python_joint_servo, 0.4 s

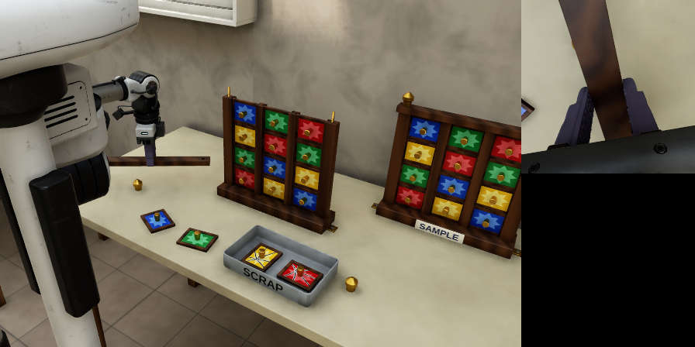R joints -77 84 92 84 -84 -88 47, 715 335 90, 0 1 -100, 81 59 0, 31. Torso joints 649. Base. Camera -96 -553 697, 74 46 -49, 54 -84 2
arm.servo_j([-1.346, 1.471, 1.602, 1.462, -1.468, -1.530, 0.822])
arm.gripper.move(0.031)
torso.move(0.649)
base.move(0.000, 0.000, 0.000)

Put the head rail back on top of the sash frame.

arm.servo_j([-1.402, 1.518, 1.538, 1.721, -1.519, -1.611, 0.763])
arm.gripper.move(0.000)
